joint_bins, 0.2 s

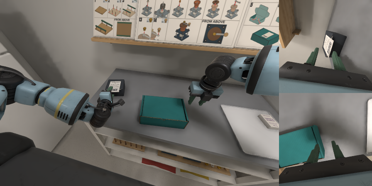R joints 135 30 -121 94 102 -67 54, 555 -174 140, 15 -1 -99, 7 -100 2, 40. L joints 115 48 -131 123 -7 -88 33, 555 290 105, 94 25 -23, -22 -5 -97, 45. Torso joints 447. Base. Head 14 44. Camera 170 20 515, 70 17 -69, 24 -97 0

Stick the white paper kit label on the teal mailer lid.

128 128 128 128 128 128 128 93 106 127 137 111 101 125 130 104 128 128 128 128 128 128
